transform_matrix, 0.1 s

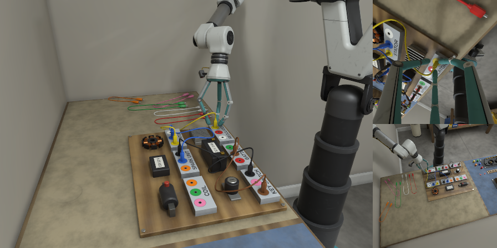R 223 -322 38, 23 25 -94, -93 35 -13, 28, tips 0 -22 199, 15 9 199, -19 11 200. Base. Camera 785 384 474, -48 -76 -44, -85 53 0
matrix: -0.297 -0.927 0.230 0.223 -0.901 0.352 0.255 -0.322 -0.317 -0.131 -0.939 0.038; gripper: 0.028; thumb: 0.000 -0.022 0.199; index: 0.015 0.009 0.199; middle: -0.019 0.011 0.200
base: 0.000 0.000 0.000

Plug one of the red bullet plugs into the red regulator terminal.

matrix: -0.298 -0.927 0.228 0.223 -0.902 0.352 0.252 -0.322 -0.313 -0.130 -0.941 0.043; gripper: 0.029; index: 0.015 0.008 0.200; middle: -0.020 0.012 0.200
